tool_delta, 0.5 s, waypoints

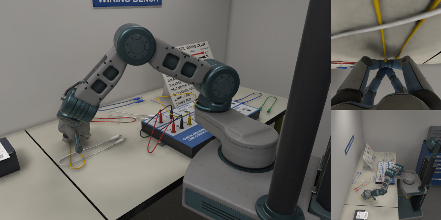R -341 464 851, -29 64 71, -82 -54 16, 2, tips 0 -13 156, 14 0 155, 0 9 153, -8 0 153. Base. Camera 1317, 0 41 91, 100 0 0

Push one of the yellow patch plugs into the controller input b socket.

R487513484500500500498t500510495i484500491m500489493r511500493 B500500500
